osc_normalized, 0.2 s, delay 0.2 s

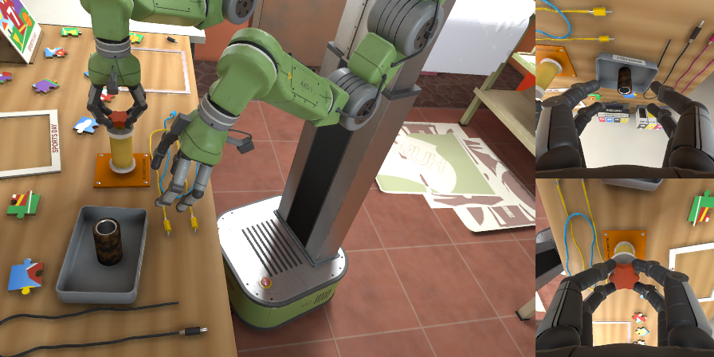R 563 -18 155, 0 0 -100, 96 -30 0, 20, tips 19 -18 146, 18 17 145, -18 17 146, -18 -19 146. L 550 230 194, 41 -11 -91, 26 97 0, 69, tips 19 43 146, 18 -42 146, -18 -42 146, -18 43 146. Base. Camera 737 692 706, -47 -55 -68, -85 50 18

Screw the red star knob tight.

[0.003, 0.001, 0.000, 0.000, 0.001, 0.175, 0.53, 0.000, -0.030, -0.002, 0.000, 0.031, 0.001, 0.000, 0.031, 0.000, 0.000, -0.024, -0.002, 0.000, 0.000, 0.000, 0.000, 0.000, 0.000, -0.10, 0.000, 0.000, 0.000, 0.000, 0.000, 0.000, 0.000, 0.000, 0.000, 0.000, 0.000, 0.000, 0.000, 0.000, 0.000]
